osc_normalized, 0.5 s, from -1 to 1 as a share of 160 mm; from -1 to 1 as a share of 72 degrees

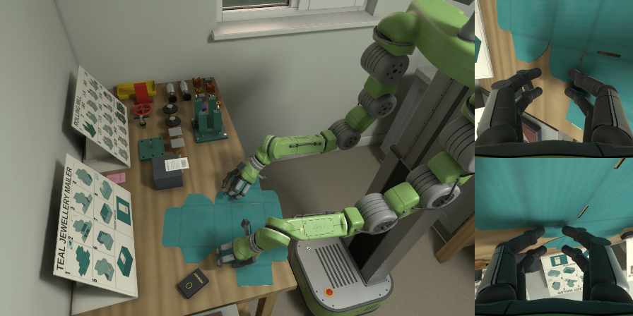R 613 -152 890, 69 10 -72, 4 98 17, 26, tips 18 -21 147, 18 21 147, -18 21 147, -18 -21 147. L 689 125 891, 52 -20 -83, -85 0 -53, 39, tips 18 28 147, 18 -27 146, -18 -27 146, -18 27 147. Base. Camera 822 594 1893, -21 -66 -72, -96 26 4

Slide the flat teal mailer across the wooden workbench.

[0.053, -0.056, 0.045, 0.000, 0.000, 0.000, 0.56, 0.000, 0.000, 0.000, 0.000, 0.000, 0.000, 0.000, 0.000, 0.000, 0.000, 0.000, 0.000, 0.016, 0.040, 0.006, 0.000, 0.000, 0.000, 0.38, 0.000, 0.000, 0.000, 0.000, 0.000, 0.000, 0.000, 0.000, 0.000, 0.000, 0.007, 0.000, 0.000, 0.000, 0.000]
